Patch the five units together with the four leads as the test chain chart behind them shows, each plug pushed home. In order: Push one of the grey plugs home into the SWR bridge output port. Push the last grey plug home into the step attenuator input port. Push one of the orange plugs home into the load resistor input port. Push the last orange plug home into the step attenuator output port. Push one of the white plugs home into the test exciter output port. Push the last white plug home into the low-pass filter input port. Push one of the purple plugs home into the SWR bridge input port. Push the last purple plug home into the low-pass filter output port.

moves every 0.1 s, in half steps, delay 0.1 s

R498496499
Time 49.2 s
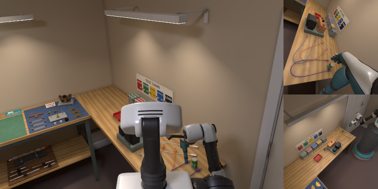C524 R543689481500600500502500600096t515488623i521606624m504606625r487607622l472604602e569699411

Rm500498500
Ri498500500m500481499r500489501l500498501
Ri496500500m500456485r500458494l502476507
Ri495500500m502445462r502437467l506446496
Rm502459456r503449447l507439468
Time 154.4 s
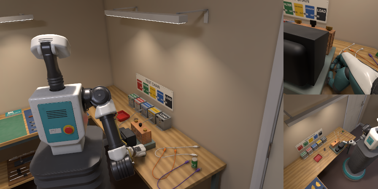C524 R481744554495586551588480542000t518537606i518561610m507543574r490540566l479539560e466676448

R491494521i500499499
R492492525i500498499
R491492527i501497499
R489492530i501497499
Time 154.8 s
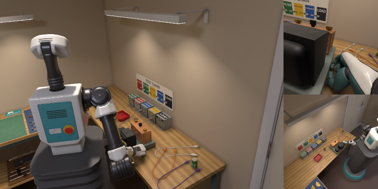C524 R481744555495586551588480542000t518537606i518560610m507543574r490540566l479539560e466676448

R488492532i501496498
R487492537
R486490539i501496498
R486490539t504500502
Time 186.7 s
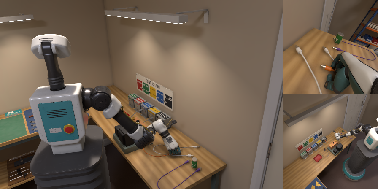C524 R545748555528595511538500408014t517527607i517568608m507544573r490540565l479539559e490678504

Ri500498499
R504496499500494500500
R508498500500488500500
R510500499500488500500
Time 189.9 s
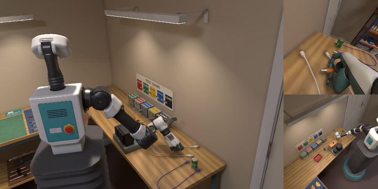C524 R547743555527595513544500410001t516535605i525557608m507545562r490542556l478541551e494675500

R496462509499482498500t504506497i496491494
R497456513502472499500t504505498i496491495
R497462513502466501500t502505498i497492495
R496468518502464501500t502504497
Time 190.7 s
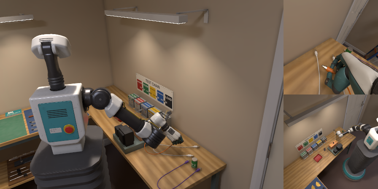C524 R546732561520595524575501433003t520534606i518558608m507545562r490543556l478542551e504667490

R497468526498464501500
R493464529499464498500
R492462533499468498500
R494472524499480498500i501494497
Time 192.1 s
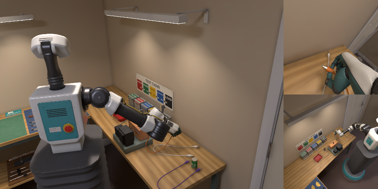C524 R542723573513595528591500459003t519533606i518558608m507545562r490543556l478542551e508657493

B539518502
B543521503
Rt498504498i501493497 B547523503
B549523503
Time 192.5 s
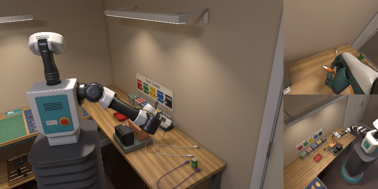C524 R532723591513595528591500460003t519533606i518558608m507545562r490543556l478542551e499657509

B552524503
B553525503
B553525503
B551525504
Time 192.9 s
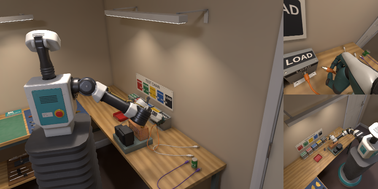C524 R520723609513595528592500460003t517534606i518558608m507545562r490543556l478542551e486657531

B550524504
B546522503
B542519502
B538518502
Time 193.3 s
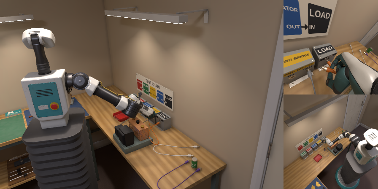C524 R503723634513595528592499461003t517534606i518558608m507545562r490543556l478542551e473657552

B532515502
B525512502
B519509501
B512506501
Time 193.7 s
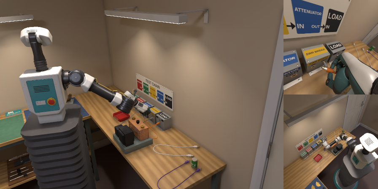C524 R494723649512595528592499462003t517534606i518558609m507545562r490543556l478542551e464657565

B505502500
hold
hold
hold
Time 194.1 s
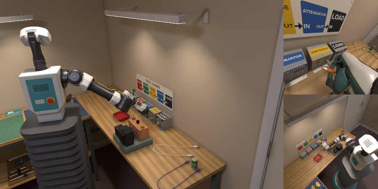C524 R492723651512595528592500462003t517534606i518558609m507545562r490543556l478542551e462657569

hold
hold
hold
hold
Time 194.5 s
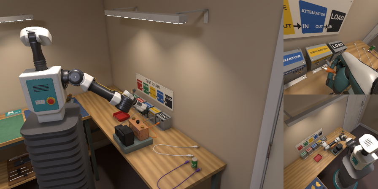C524 R493723651512595529592500462003t517534606i518558609m507545562r490543556l478542551e462657568

hold
R489500520505506505500
R478502541513512509500
R473504553516518512500
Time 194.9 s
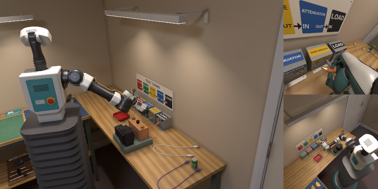C524 R492723652512595529592501461003t517534606i518558609m507545562r490543556l478542551e461658569

R476504548518522514500
R479504543519526516500
R479504539519528516500
R481506536514528515500
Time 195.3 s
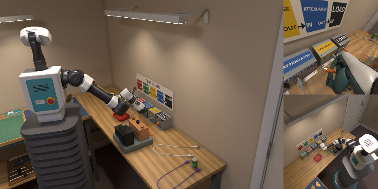C524 R487725662508592539585515449003t517534606i518558609m507545562r490543556l478542551e454667576

R482510534512530515500
R487514528511530516500
R492518523508532514500
R495526518506532513500
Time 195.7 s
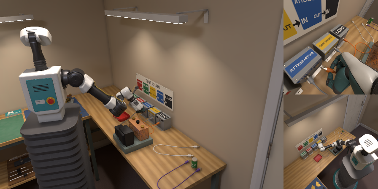C524 R485727668507589546573527437003t517534606i518558609m507545562r490543556l478542551e448671584

R497532513504532514500
R500538508501528512500
R502536506501520510500
R501524502500512506500
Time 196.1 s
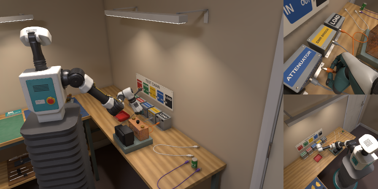C524 R484734672508588547552536423003t517534606i518558609m507545562r490543556l478542551e443674592

hold
hold
hold
hold
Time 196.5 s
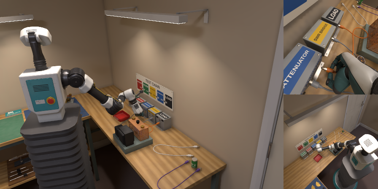C524 R484737672508588546547538420003t517534606i518558609m507545562r490543556l478542551e441674595

hold
R501496498
hold
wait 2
R504494501499510502500
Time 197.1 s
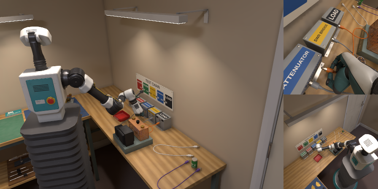C524 R485737672508588546547538420003t517534606i518558609m507545562r490543556l478542551e441674595

R509494502497516505500
R509494504497514503500
R507496502
R505496503500502500500
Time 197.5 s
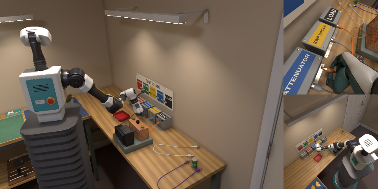C524 R487737672510589544540537416003t517534606i518558609m507545562r490543556l478542551e441673598

R504496501
R503496503
R503496503
R503496503
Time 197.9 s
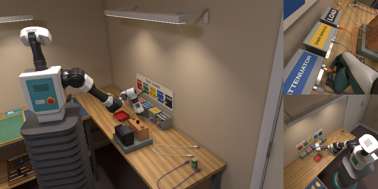C524 R488737673510589544540537416003t517534606i518558609m507545562r490543556l478542551e440672600

R502496501
R502496501t502504498i502492495
Rt502505498i502491495
Rt502506497i502490494
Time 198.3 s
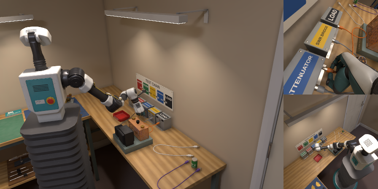C524 R488737673510589544539537416002t517534606i518558608m507545562r490543556l478542551e440672601

Rt502508496i502489493
Rt502509496i502488493
R502496501t503516491i504482488m500500501r500500501
R505494505500504500500t504523486i506477482
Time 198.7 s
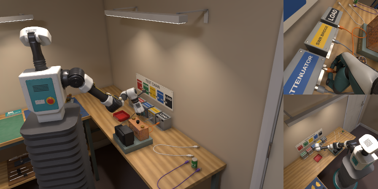C524 R488737673510589544540537416002t517534606i518558608m507545562r490543556l478542551e440672601

R508492508499506502500
R509490510499506502500t505523486i506476482r500500499
R511492509499504502500t505524485i506476483m500500499
R513490509500504500500
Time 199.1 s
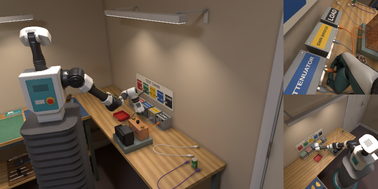C524 R489737674510590543536537415001t516535605i519557607m507545563r490543557l478542551e439671604

R513490509
R509492510
R509492510
R509492510
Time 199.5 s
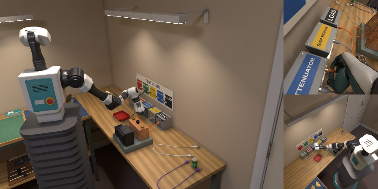C524 R490737674510590543534537414000t514536605i518558608m507545562r490543556l478542551e439671606

hold
hold
R505494503501492498500
R499496498503488495500
R499496496t505517491i504482488m500500503r500499502l500499501
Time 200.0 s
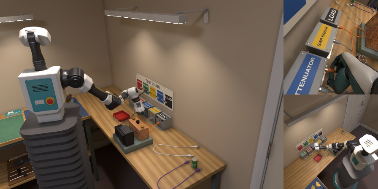C524 R490737674510590543535537414000t515536605i518558608m507545562r490543556l478542551e439671605

Rt503505498i501496496m500499506r500498506l501499503
R500494500500498500500t502495501i499506500m500497509l501497506
Rt502493501i499508500m499499509l501498507
Rt502492501i499507500r500500502
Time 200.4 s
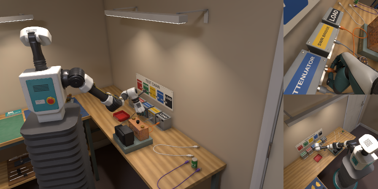C524 R490737674510589544539537416002t516534605i518560607m507543568r490541561l479540554e440672602

Rt501496501m500501502r500500502
Rt500499500i500501500m500501501r500500502
R495496497t500501500i500499500r500500502l500500501
R490498494501496498500r500500502
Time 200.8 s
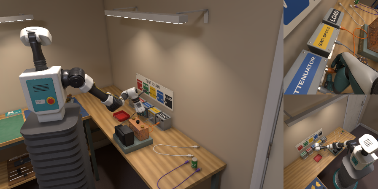C524 R490737674510589544540537416012t518528606i517567608m506543574r490541564l479539559e440672602

R485498492501492498500
R481498491503488497500i500499500r500500501
R481496491503488497500
hold
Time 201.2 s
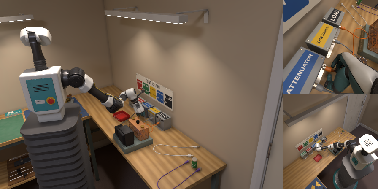C524 R487737673509588546545538419011t518528606i517566608m506544574r490541565l479539560e441673598

R493496498499498498500
Rr500499501
hold
hold
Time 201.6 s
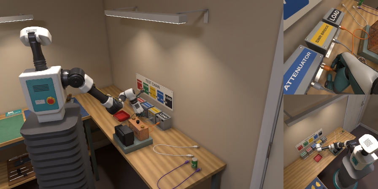C524 R486737673509588546547537420011t518529606i517565608m506544574r490540566l479539560e441674596

hold
hold
R498498499
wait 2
R498496499r500501500
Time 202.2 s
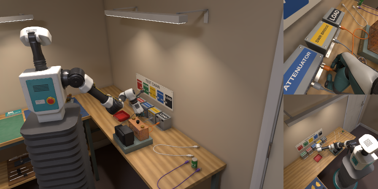C524 R486737673509588546547537420011t518529606i517565608m506544574r490540566l479539560e441674596

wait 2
R501494496
R502492493t500505500i501495500
hold
Ri501495500
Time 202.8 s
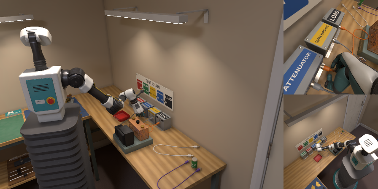C524 R486737672509588546547537420010t518529606i518565608m506544574r490541566l479539560e442673595

Ri500495500
Rt500501500i500495500
Rt500502500i500495500
Rt500503500i501495500
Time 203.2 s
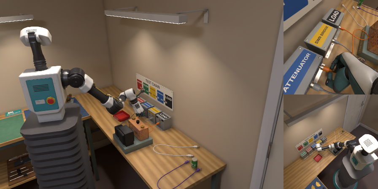C524 R487737672509588546547537420002t518534606i518558608m506544574r490541566l479539560e442673595

Rt500503500i500499500
Rt500503500
Rt500501499i500497498
Rt501505496i502491495m500500497r500500497l500500498
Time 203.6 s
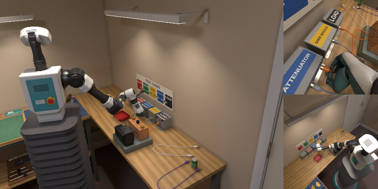C524 R487737672509588546547537420000t518536607i519556609m506544574r490541566l479539560e442673595

Rt501510493i503486492l501500497
Rt502513493i503486492m500500497r500500497
Rm500500497r500500497l501501497
Rm500500497
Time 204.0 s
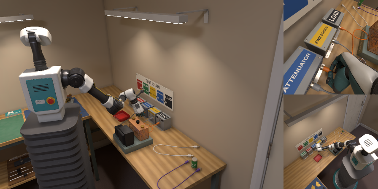C524 R487737672509588546547537420000t518537606i519553607m506544571r490540563l479539557e442673595

Ri503487492m500500497r500500497l500500498
Rt501514492m500500497r500500497l500500498
hold
R498498501m500500497r500501497l500501498
